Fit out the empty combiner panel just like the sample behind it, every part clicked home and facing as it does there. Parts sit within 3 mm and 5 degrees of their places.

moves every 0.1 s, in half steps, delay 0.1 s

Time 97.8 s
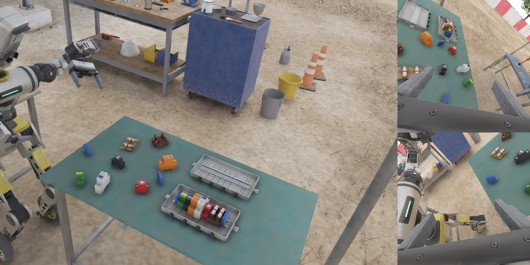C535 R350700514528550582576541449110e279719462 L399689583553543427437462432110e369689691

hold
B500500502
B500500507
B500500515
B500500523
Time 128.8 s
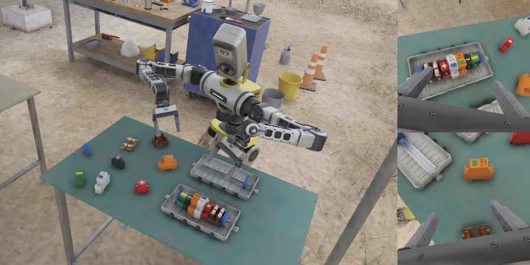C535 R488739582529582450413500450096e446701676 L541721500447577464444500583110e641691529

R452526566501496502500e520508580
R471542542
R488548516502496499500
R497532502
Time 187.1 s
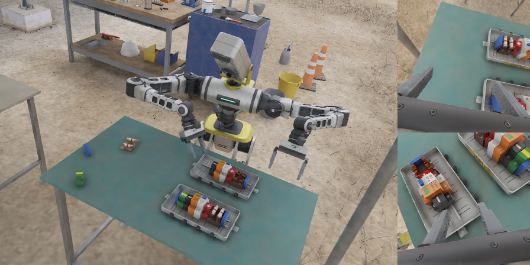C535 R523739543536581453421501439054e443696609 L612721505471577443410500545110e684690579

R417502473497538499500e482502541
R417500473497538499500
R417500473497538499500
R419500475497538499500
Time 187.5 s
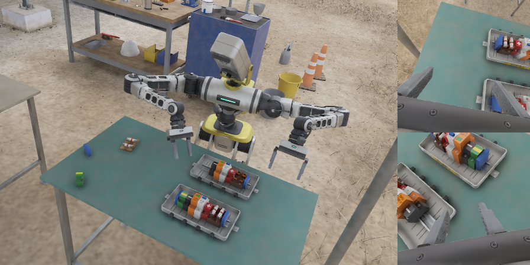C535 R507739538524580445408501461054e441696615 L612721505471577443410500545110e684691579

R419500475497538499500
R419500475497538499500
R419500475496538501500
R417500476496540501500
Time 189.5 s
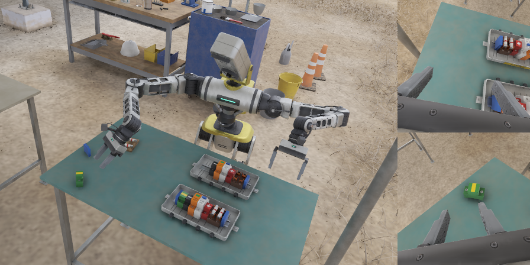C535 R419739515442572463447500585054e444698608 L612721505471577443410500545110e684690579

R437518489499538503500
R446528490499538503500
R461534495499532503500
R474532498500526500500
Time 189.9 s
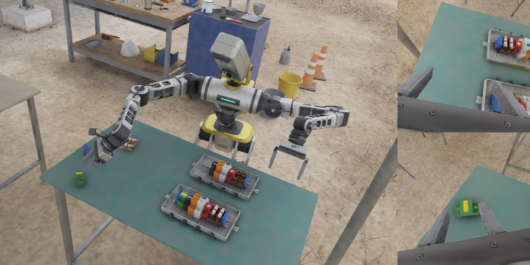C535 R406744513432571481473500596054e451701596 L612721505471577443410500544110e684690579

R486520500500514500500
hold
hold
R500500500500500500500
hold
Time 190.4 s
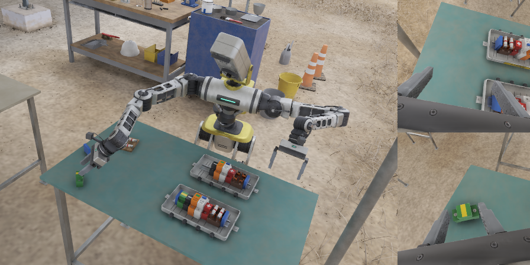C535 R403747513431571487481500598054e456703590 L612721505471577443410500545110e684690579

hold
R496520498
R489536495500498500490
R487540494
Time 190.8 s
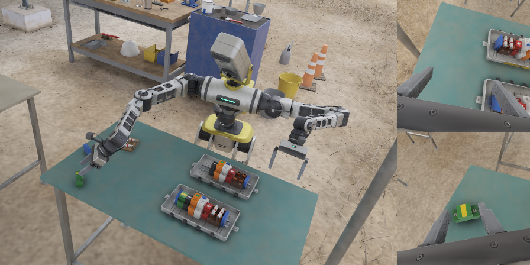C535 R403748512431571487481500598054e457704590 L612721505471577443410500545110e684690579

R489530495
R496518498
hold
hold
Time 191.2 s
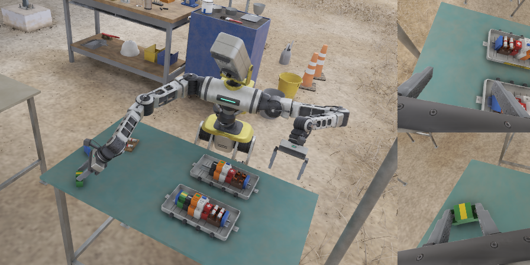C535 R401755512431571487481500598044e459707588 L612721505471577443410500545110e684690579

hold
R498500501500500500460
R500500500500500500460
R500500500500500500460
R500500500500500500490
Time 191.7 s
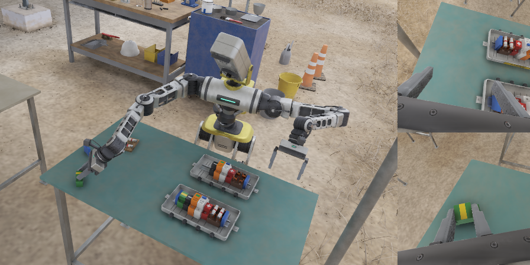C535 R401755512431571486480500598029e459707588 L612721505471577443410500545110e684690579

R500500500500500500490
R500500500500500500490
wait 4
R500480500500496500500
R501458497500492500500
R505442497500480500500
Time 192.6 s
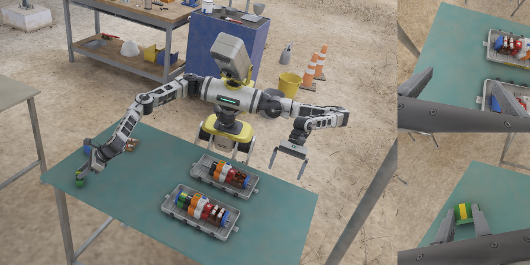C535 R401753512431571485479500598029e458706589 L612721505471577443410500545110e684690579

R515442497500470500500
R530454506500464500500
R551472512500462500500
R568488515500462500500
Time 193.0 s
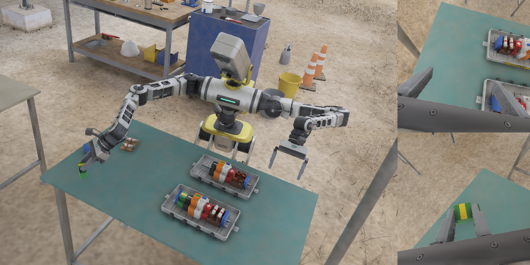C535 R406742512436571470457499591029e450701598 L612721505471577443410500545110e684690579

R577496519499464498500e467488563
R580500519499464498500
R581500521500462500500
R583500520500462500500
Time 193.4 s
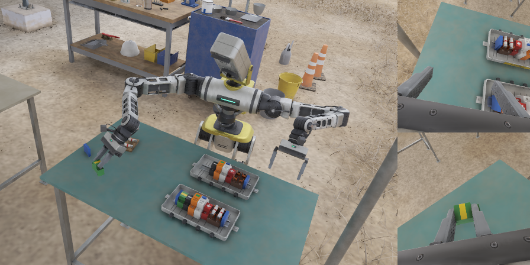C535 R422741516447571454435500576029e442699611 L612721505471577443410500545110e684690579

R583500520502462499500
R581502518501462497500
R581502521499462498500
R582500522500462500500
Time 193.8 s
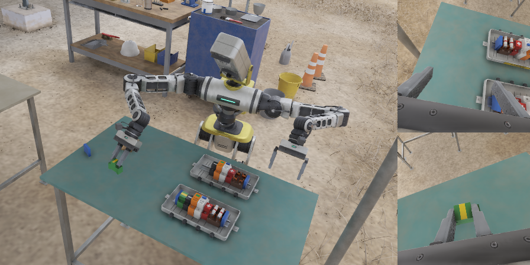C535 R439741520462571441416500555029e439699620 L612721505471577443410500545110e684690579

R582500522500462500500
R581500521500462500500
R582500522502464499500
R582500522502464499500e497494517
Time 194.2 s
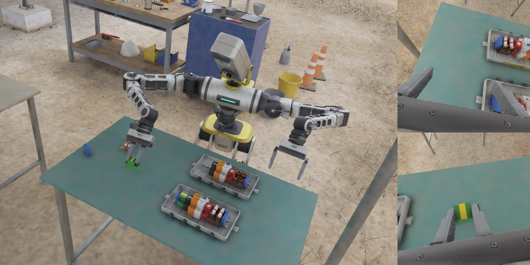C535 R457741525479571432404500529029e437700627 L612721505471577443410500545110e684690579

R583500524499462498500e498492516
R583500524499462498500
R581500525500462500500
R581498525500462500500
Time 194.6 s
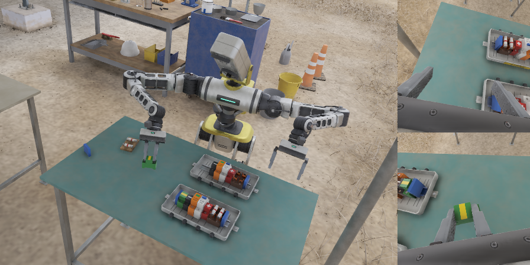C535 R475741530499571429400500502029e437699630 L612721505471577443410500545110e684690579

R581498525500464500500
R583500527500464500500
R583500527500462500500
R583500527500462500500
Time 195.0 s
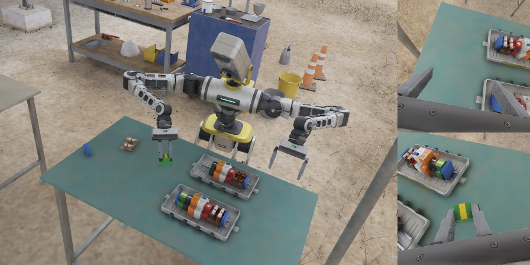C535 R492741536518571432403500475029e437700629 L612721505471577443410500545110e684690579

R583500527502462499500e504492481
R583500527501462497500
R581498528500462500500
R582498530500462500500
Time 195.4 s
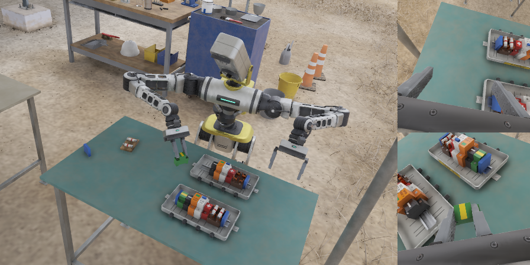C535 R510741542536571439414501449029e437699625 L612721505471577443410500545110e684690579

R582500530500462500500
R578502527499464498500
R574506525499464498500
R567512518500462500500e518500455
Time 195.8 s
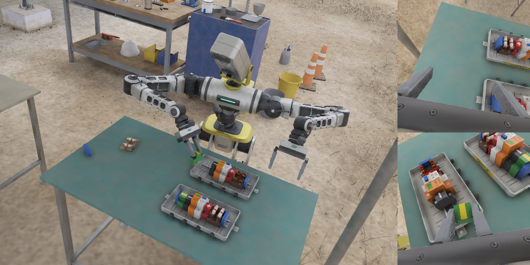C535 R527741548551571451431500428029e440699617 L612721505471577443410500544110e684690579

R559520509500464500500e520502453
R547524502500468500500
R533524500500474500500
R515514497500486500500
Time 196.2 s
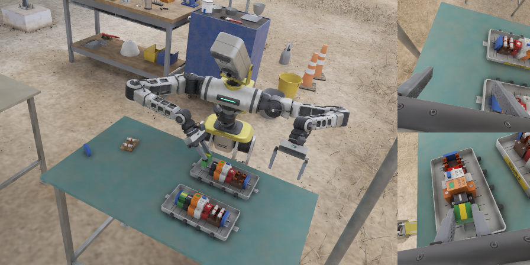C535 R539745550562571466452500413029e444700608 L612721505471577443410500545110e684690579

R503504498
R500500500
hold
R502502499
R506512498500498500500
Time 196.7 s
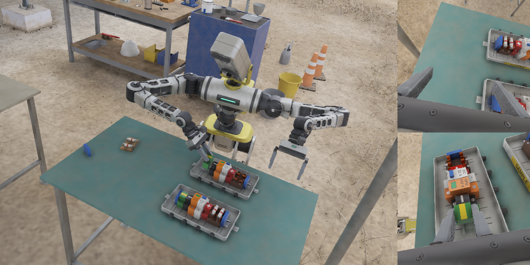C535 R540747549563571468455500411029e445701605 L612721505471577443410500545110e684690579

R512522497
R509524496
R503520498
R500518500
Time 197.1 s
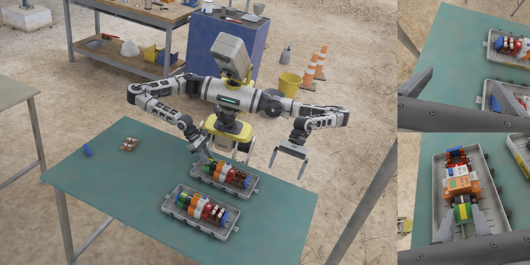C535 R542751549563571469456500410029e446703604 L612721505471577443410500545110e684690579

R498518501
R498520501
R500520500501500502500
R498530501
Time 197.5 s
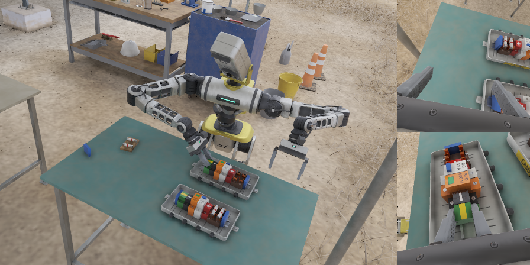C535 R542753549564570468456500410029e446705604 L612721505471577442410500545110e684690579

R498538501
hold
hold
R500524500
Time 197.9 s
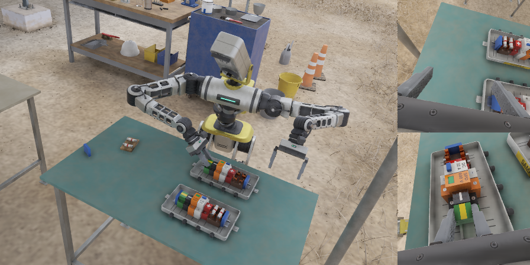C535 R542753549564569467456499410029e446706604 L612721505471577442410500545110e684690579

R500512500505502504500
R500504500e503490493
R500498500504500502500
R500496500
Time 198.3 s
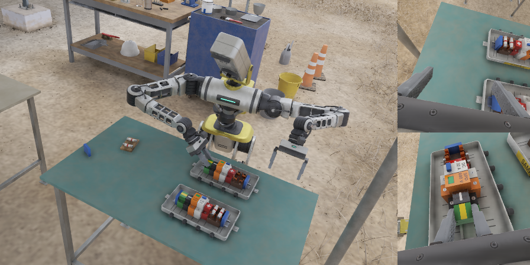C535 R542753548564570468456499410029e446705604 L612721505471577443410500545110e684691579

hold
hold
R500496500501502502511
hold
hold
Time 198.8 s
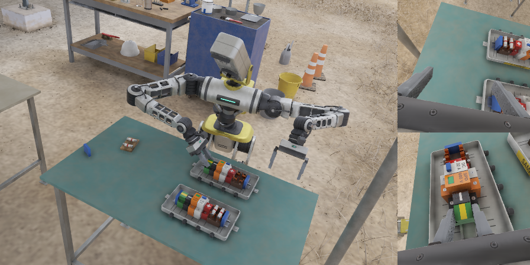C535 R542753548564570468456499410040e446704604 L612721505471577443410500545110e684690579

hold
hold
hold
R486484507
R469466515500502500500
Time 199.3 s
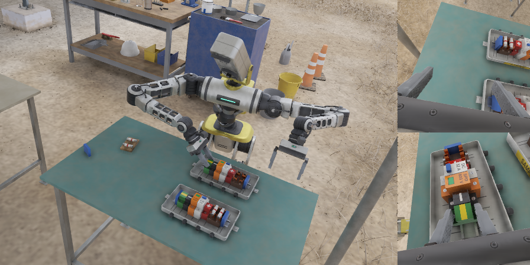C535 R542753548563571468455500411040e446704603 L612721505471577443410500545110e684690579

R461448517502512499500
R457440514502522499500
R442450507501530502500
R426470501502534503535
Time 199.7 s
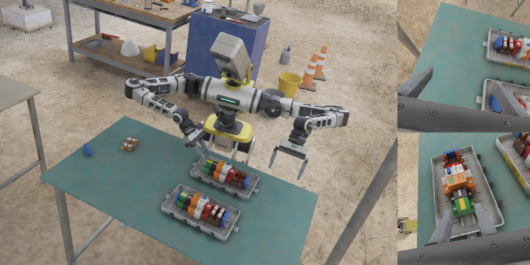C535 R534743551561570463448500415040e441699613 L612721505471577443410500545110e684690579

R408486496502536503500
R393496494505536504500e483494579
R386500494505534504500
R385502497505534504500
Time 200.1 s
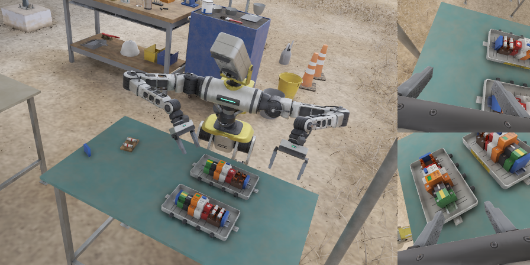C535 R515739551548573451428500431075e437697628 L612721505471577443410500545110e684690579

R386504506505534504500
R386502513505536504500
R387502525505536504500
R392502536507536503500
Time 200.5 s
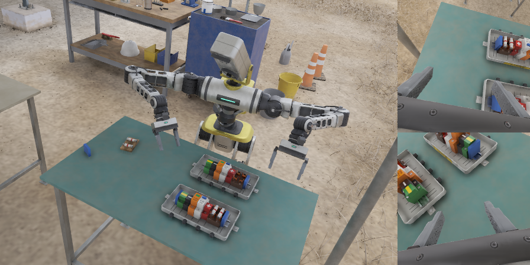C535 R491739552532576443413501452075e436699645 L612721505471577443410500545110e684690579

R397502547507536503500
R399502555507534503500
R405502563507534503500e529514587
R411502569506534501500e535518582
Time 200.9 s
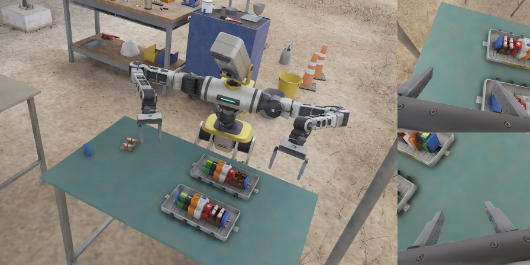C535 R468739562515579440403501476075e439701664 L612721505471577443410500545110e684690579

R415506568506534501500e535516575
R420514560506534501500e533512560
R432532543506536501500
R448548523504536499500
